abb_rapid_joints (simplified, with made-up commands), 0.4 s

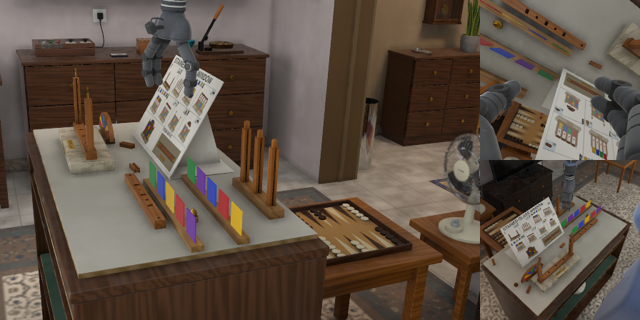R joints 133 42 -133 106 -71 28 29, 737 -337 288, -4 3 -100, -46 89 4, 103, tips 0 -67 177, 15 58 178, -15 58 178. Torso joints 686. Base. Camera 349 -1748 610, 36 87 -34, 93 -37 4
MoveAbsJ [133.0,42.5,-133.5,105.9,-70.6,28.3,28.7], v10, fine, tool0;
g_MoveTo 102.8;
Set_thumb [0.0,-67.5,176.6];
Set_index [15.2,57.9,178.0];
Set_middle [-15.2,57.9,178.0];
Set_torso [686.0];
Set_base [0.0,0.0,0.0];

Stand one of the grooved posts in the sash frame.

MoveAbsJ [127.0,37.8,-135.0,91.0,-70.9,30.0,2.0], v300, fine, tool0;
g_MoveTo 71.5;
Set_thumb [0.0,-53.3,176.7];
Set_index [15.2,38.6,178.0];
Set_middle [-15.2,38.6,178.0];
